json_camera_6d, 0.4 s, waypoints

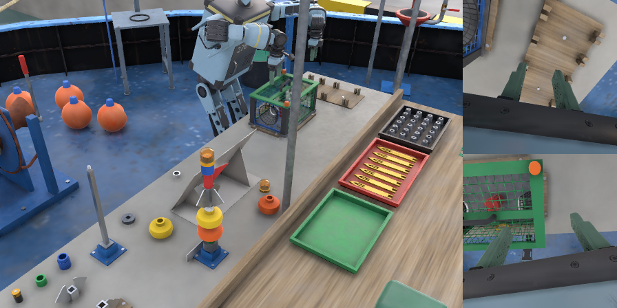R 222 -383 2237, 1 82 57, -44 52 -73, 88. L 487 -577 2647, 0 82 58, 45 -52 73, 40. Base. Camera 1300, 0 -82 -58
{"right": {"position": [0.222, -0.383, 2.237], "rotation": [0.899, 0.247, -0.362, -0.438, 0.519, -0.734], "gripper": 0.088}, "left": {"position": [0.487, -0.577, 2.647], "rotation": [-0.892, -0.260, 0.371, 0.453, -0.515, 0.728], "gripper": 0.040}, "base": [0.000, 0.000, 0.000]}

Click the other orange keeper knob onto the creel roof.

{"done": true}
